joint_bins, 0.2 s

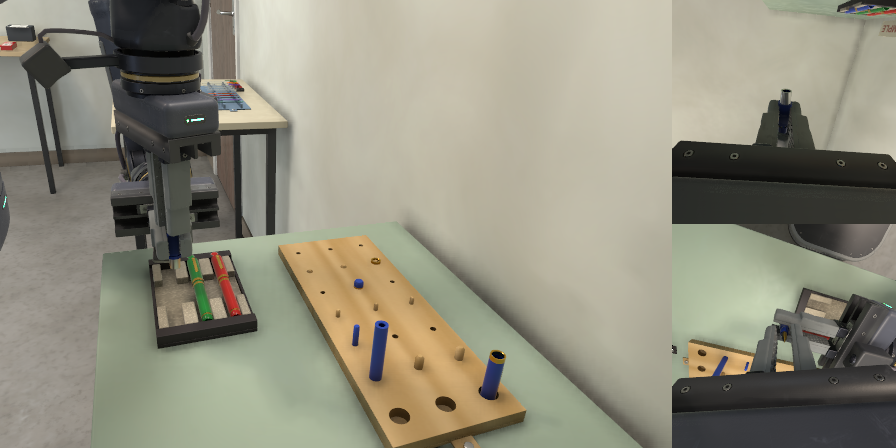R joints 28 24 41 121 -44 55 -159, 371 -195 164, 0 0 -100, -36 93 1, 15. L joints -34 75 -16 106 118 84 -173, 370 -198 135, -1 -100 0, 100 -1 0, 10. Torso joints 542. Base. Camera 347 -657 374, 35 83 -43, 93 -36 6

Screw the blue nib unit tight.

128 128 128 128 128 127 128 20 128 128 128 128 128 128 128 0 128 128 128 128
